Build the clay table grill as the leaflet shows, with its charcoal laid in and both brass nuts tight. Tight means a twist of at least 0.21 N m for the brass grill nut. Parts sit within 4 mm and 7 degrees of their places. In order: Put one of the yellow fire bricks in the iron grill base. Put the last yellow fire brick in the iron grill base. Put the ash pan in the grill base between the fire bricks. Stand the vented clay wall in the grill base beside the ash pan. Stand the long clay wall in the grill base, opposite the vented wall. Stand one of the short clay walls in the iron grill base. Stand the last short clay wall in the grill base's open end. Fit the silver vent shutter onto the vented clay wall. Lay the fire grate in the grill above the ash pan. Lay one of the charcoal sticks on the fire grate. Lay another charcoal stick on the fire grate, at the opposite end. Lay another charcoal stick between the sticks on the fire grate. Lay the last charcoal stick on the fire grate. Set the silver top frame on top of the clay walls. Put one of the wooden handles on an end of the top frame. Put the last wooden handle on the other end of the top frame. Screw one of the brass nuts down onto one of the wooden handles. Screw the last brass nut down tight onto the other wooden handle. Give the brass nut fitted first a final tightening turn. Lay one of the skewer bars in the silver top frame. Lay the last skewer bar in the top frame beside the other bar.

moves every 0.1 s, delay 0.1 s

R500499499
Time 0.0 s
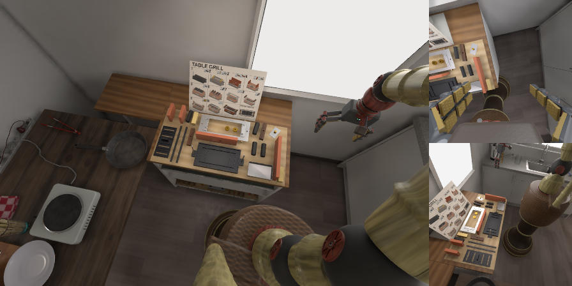C566 R618673336500600499593500464132e575537268

B499503500
B496512500
R498498498 B493524500
B490534500
B487542500
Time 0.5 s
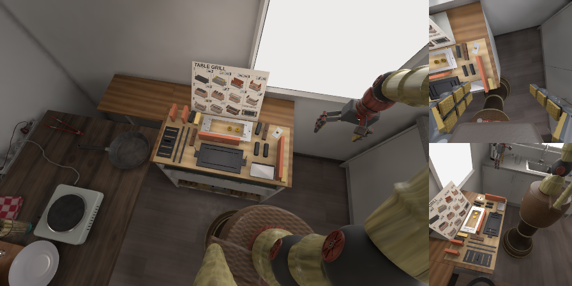C566 R616673336499600499593500464132e571537268

B485546500
B485547500
B486544500
B488538500
B491529500
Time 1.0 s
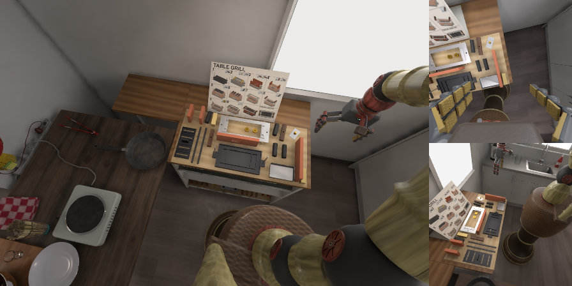C566 R619672336500600499593499464132e578537268

B495517500
hold
hold
hold
R498498499
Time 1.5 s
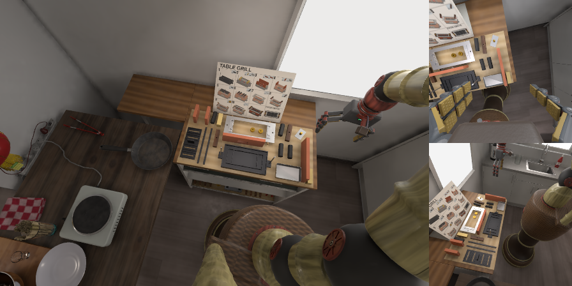C566 R618673336500600499593500464132e574538268

hold
hold
hold
hold
hold
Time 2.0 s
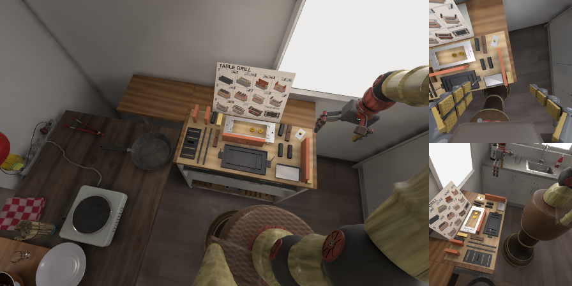C566 R618673336500600499593500464132e575537268

R501503497500503500463
R502509494500508500500
R503520490500516500500
R505528488501522500500
R506537485501528500500
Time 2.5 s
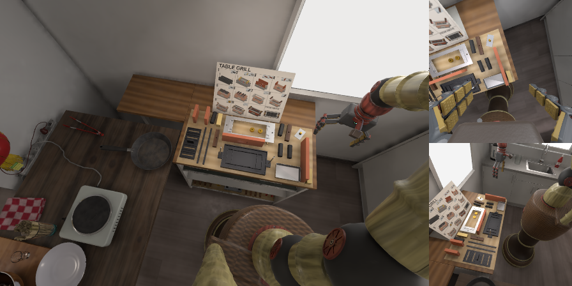C566 R619681333499600499584500446123e578540270

R508541483501531500500
R508543481500533500500
R508543481500533499500
R507544482501533499500
R507544482501532499500
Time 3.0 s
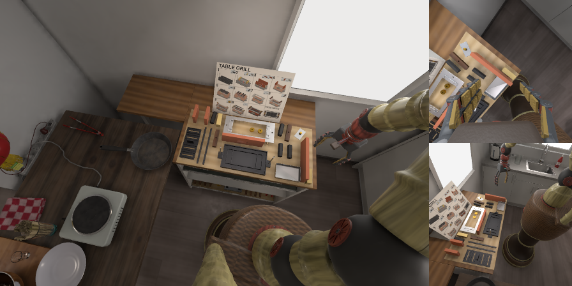C566 R623704325499600499540500408095e587549277

R507543482501531499500
R507541484500530499500
R506536486500526500500
R504530489501521499500
R503522492501514499500
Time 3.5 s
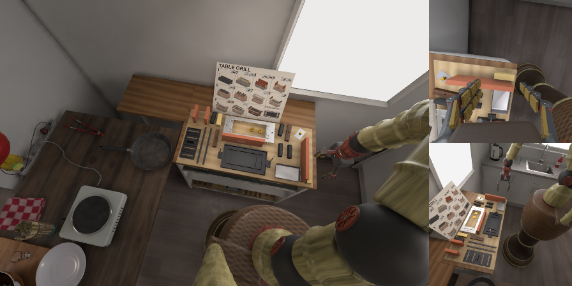C566 R627724318499600500491500400095e597561283

R501516494500509499500
R500509497
R499505498
R499502499
hold
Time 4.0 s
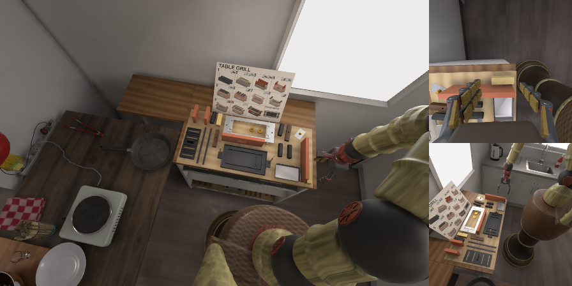C566 R627730316500600500483500402095e600565285

hold
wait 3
R498497499
hold
hold
hold
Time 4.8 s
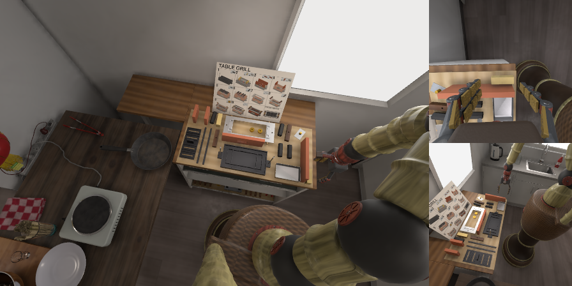C566 R627730316500600500483500401095e600565285

R499498499500494500500
R499497499501486500500
R499496499501474500500
R498495498500462500500
R497495498499452500500
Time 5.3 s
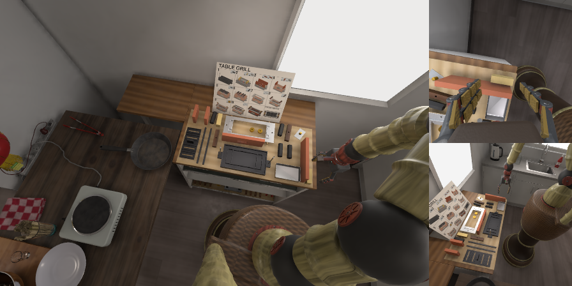C566 R627729316500600501518501402095e599564284

R497496499500447500500
R497497499500445500500
R498497498500445499500
R498498498500445499500
R497499499500444500500
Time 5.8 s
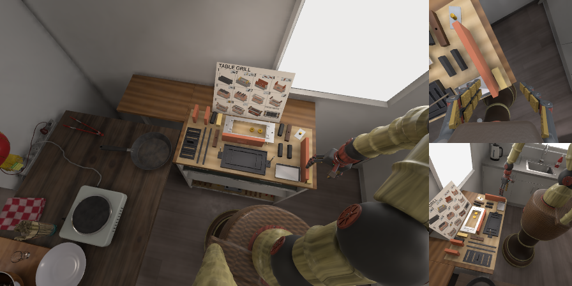C566 R626728315499600500595501470095e599563283

R497500499500444500500
R498501499500445500500
R498503498500445499500
R497505498500445499500
R497509498500446499500
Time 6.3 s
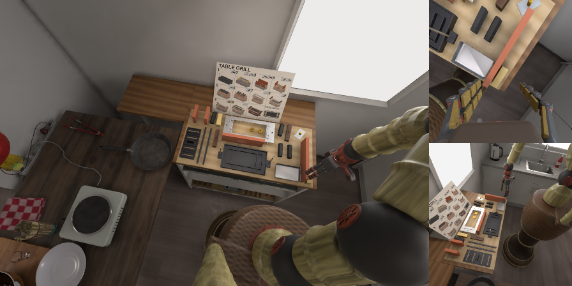C566 R625730315499600499582501557095e599565284

R498512499500448500500
R498517499500455500500
R498520499501464500500
R498521498501477500500
R499519498500488499500
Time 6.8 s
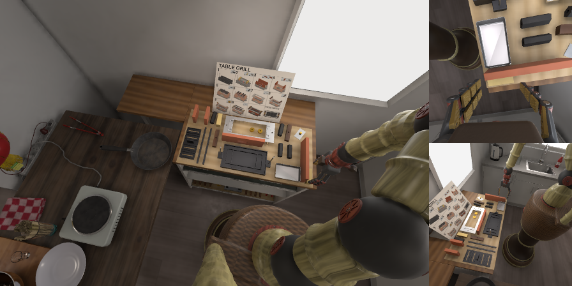C566 R624740315499600499523501597095e602572288

R499513499500495499500
R499507500
R499503499
hold
R499499499
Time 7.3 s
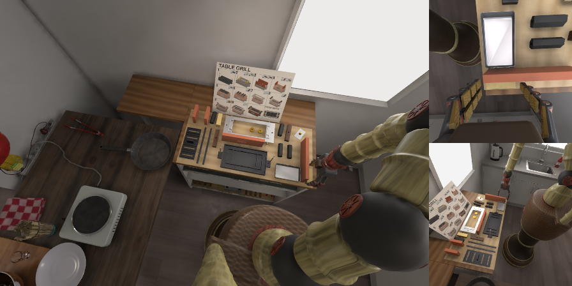C566 R624744315499600499519501598095e603576290

hold
hold
R499504500
R499510500500500501500
R499516499
R499518499
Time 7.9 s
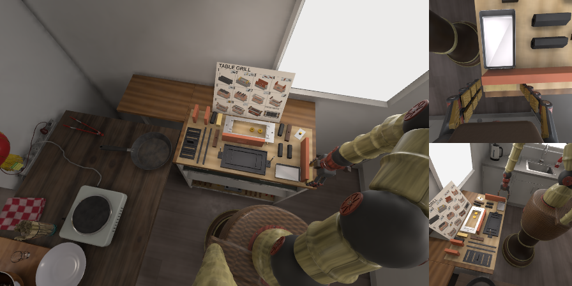C566 R624750315498600499519501598095e605580292

R499514499
R499508499501500499460
R500502500501500499460
R499500499500500500460
hold
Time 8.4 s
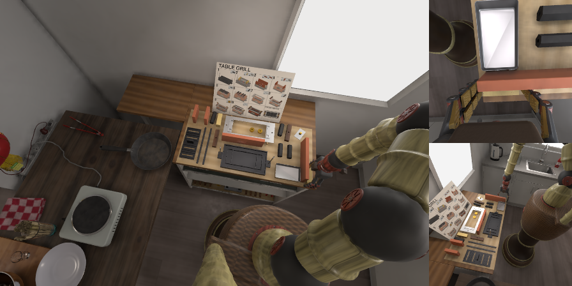C566 R624753315499600500519501598094e607584293

hold
R499498499500500500460
R499498499500500500460
R499498499500500500490
R499497500500500500490
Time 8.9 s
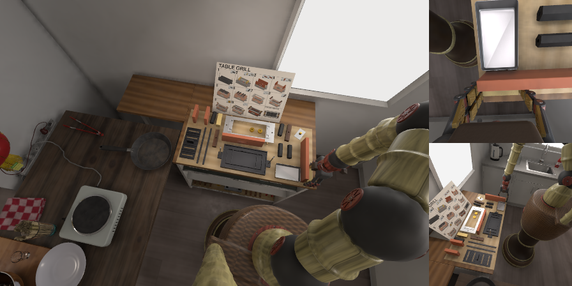C566 R624753315498600499519501598080e607584293

R499491500500500500490
R499482499
R499467499
R498454500
R494446502
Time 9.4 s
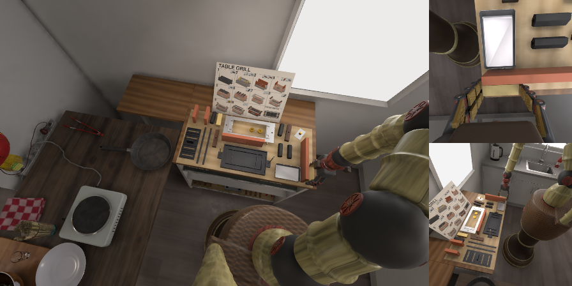C566 R623742315499600500519501598080e602573289

R487446503500500500500
R475449508
R462453512
R450460516
R443468518
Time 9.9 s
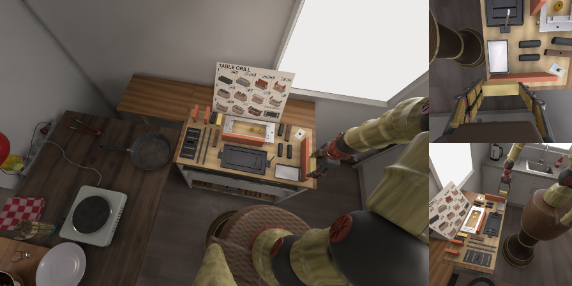C566 R609717320500600500519500598080e584554281

R439478518
R437486519
R436497519
R438506519
R444519516
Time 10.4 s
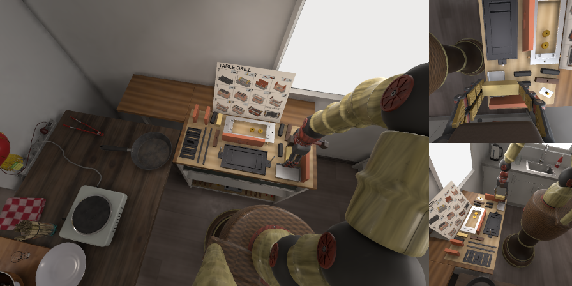C566 R576713331501600499519501598080e566550285

R451528514e480522534
R462540510e486531539
R473546507e491536540
R485549502
R494544501
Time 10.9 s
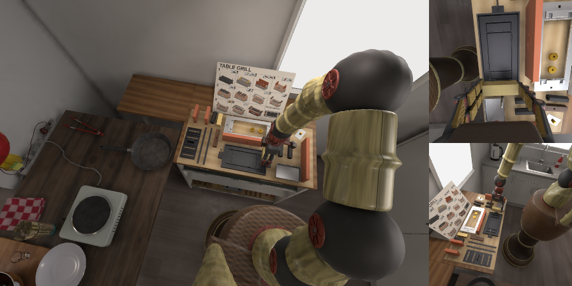C566 R561733335500600499519501598080e559565302

R499535498501500501500
R500525497
R500514498
R500508498
R500503500
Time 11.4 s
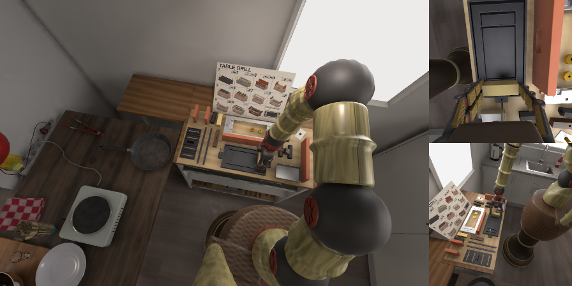C566 R560746334499600499519501598080e559575309

hold
hold
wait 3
R501499498
R502499498
hold
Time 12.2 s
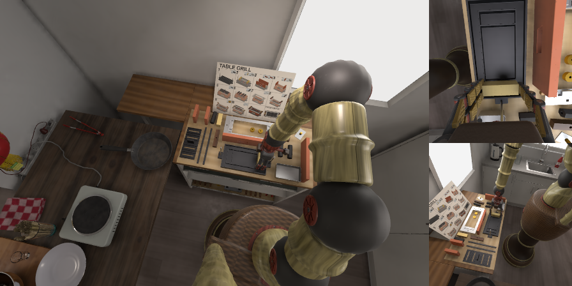C566 R561746334499600499519501598080e560576309

hold
hold
hold
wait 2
R501498499
R502499499500500499500
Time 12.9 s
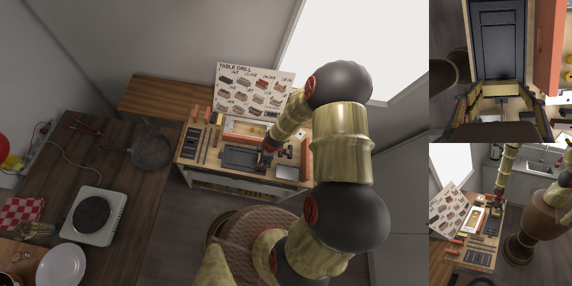C566 R561746334499600499519501598080e560576309

R502501499
R501502499
R501503499
R500503498
R500504498
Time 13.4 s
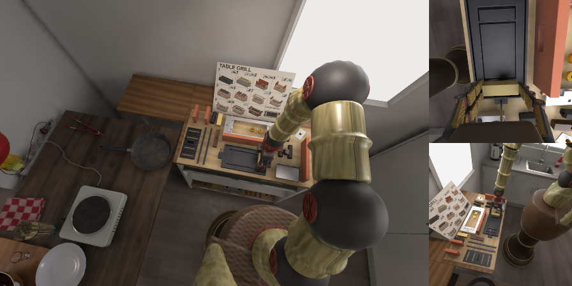C566 R561749334500600499519501598080e560578311

R500504499
R501504499
R501502499
hold
hold
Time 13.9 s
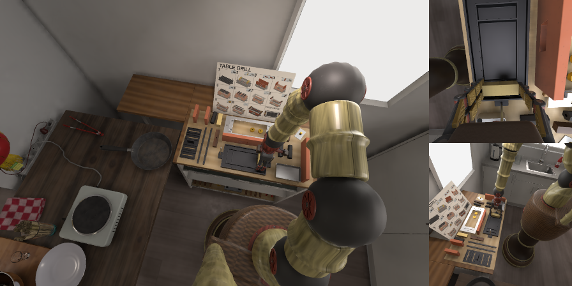C566 R561750335500600499519501598080e560579312

R501500499
R501499499500500500510
R501499498500500500508
hold
hold
hold
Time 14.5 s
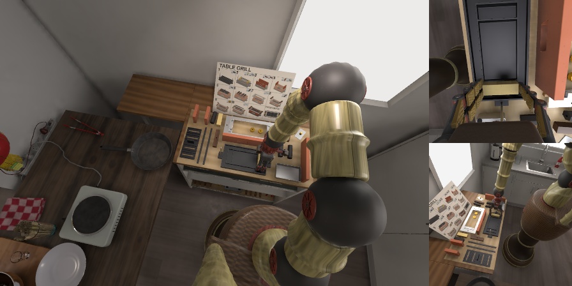C566 R561750334500600499519501598088e560579312

R500498499
R500497499
R500492500
R499484501500500500507
R496472504
R492464509
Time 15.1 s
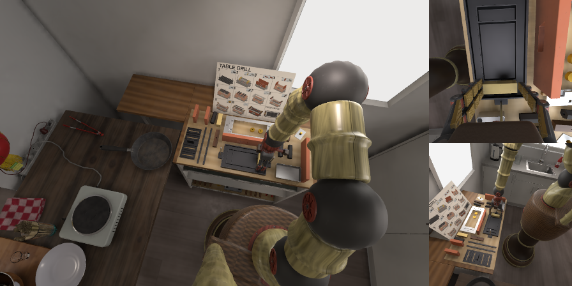C566 R561746335500600499519501598088e558574308

R484462519
R476466528500500501500
R469474537
R464482544
R461490547
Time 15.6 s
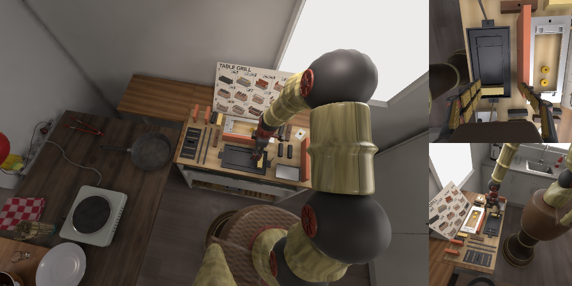C566 R549730349500600499519501598095e549566306

R460495547
R460501546
R460504547
R461509546
R462511546
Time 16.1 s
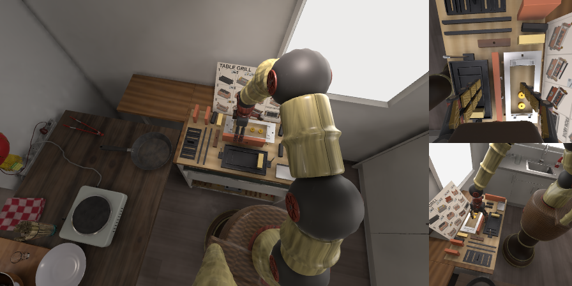C566 R529730374500600498519502598095e537577316

R463514544
R465516542
R470517535
R477516528
R485514518502499501500
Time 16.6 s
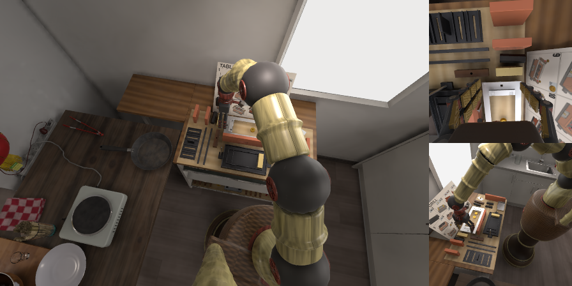C566 R510739396501600498519502598095e528595325

R491512510
R497508504
R500504500
R502502498
hold
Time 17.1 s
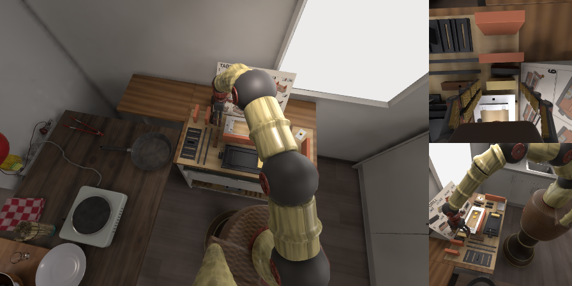C566 R507744399500600499519501598095e527600327

hold
hold
R502503500
R503509500
R503516499
R502518499
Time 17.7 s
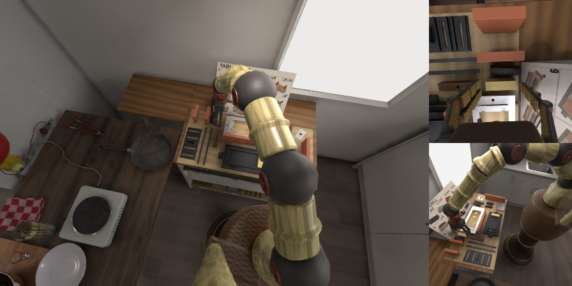C566 R508748400500600499519501598095e527603328

R501514498
R500508498500500500460
R500502499501500500460
R501499499501500500460
hold
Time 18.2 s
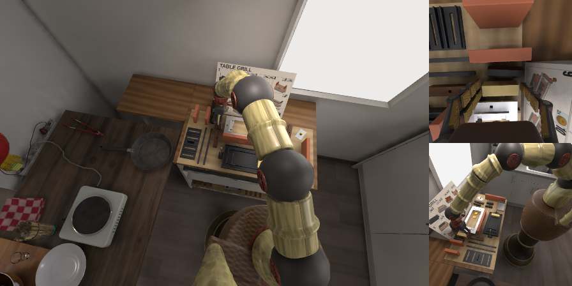C566 R508754399500600500519500598095e527607329

hold
R500498499500500500460
R500498499500500500460
R500498499500500500460
R501498498500500500490
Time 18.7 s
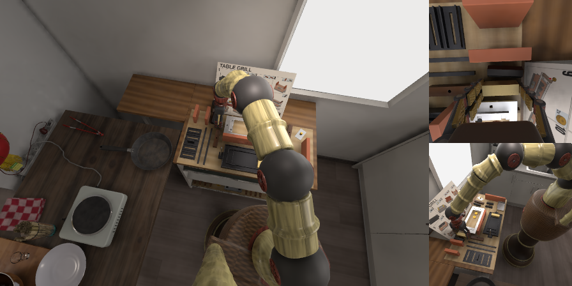C566 R508753400500600500519500598081e527607329

R501498498500500500490
R501497498500500500490
R501491498
R501482497
R502466491
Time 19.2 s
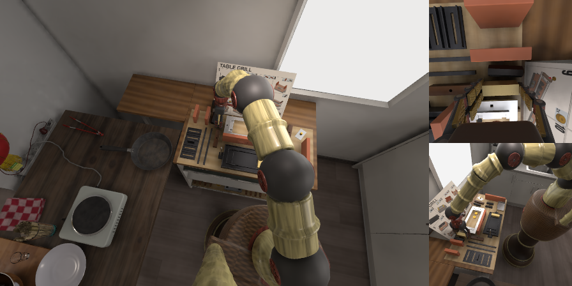C566 R508749399500600500519500598080e527604328

R504455481
R507448470
R510450459
R512456450
R513464444
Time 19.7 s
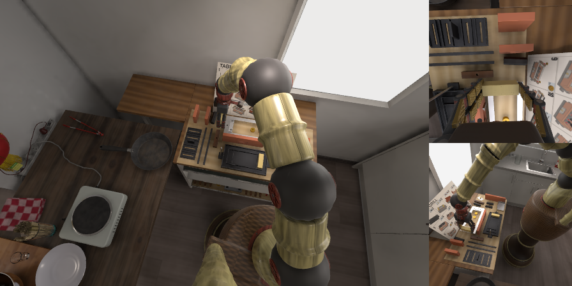C566 R512728383500600501519499598080e530578316

R514474439
R514484437
R514497439
R513508444
R511522453
